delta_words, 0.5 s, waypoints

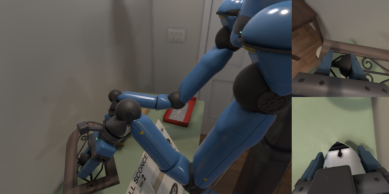R -203 675 695, -12 92 -36, -95 0 30, 89. L -207 450 336, -65 71 -27, -34 5 94, 39. Base. Camera 766, -2 53 85, 100 4 0

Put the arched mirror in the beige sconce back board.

R right 26 up 98 away 82 tipnear 33 tipleft 10 close 9 L right 1 up 1 tipaway 0 close 10 B500500500
